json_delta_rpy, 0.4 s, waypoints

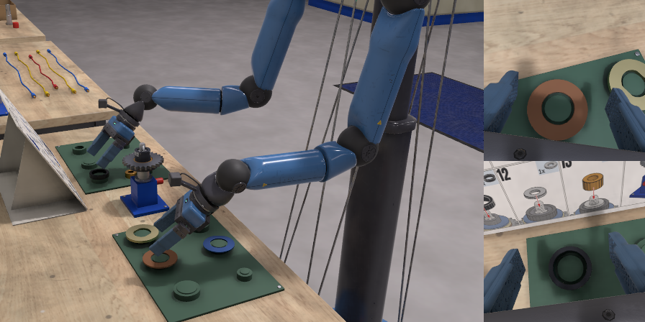R 610 -384 76, 69 -2 -72, -2 -100 0, 90. L 620 105 73, 65 -34 -69, -46 -89 0, 94. Base. Camera 1062 1208 782, -46 -79 -40, -87 49 3

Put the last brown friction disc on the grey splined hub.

{"right": {"position": {"x": -0.1, "y": 0.2, "z": 0.0}}, "left": {"position": {"x": 0.1, "y": -0.4, "z": -40.9}}, "base": {"forward": 0.1, "left": -0.1, "turn_left": 0.0}}
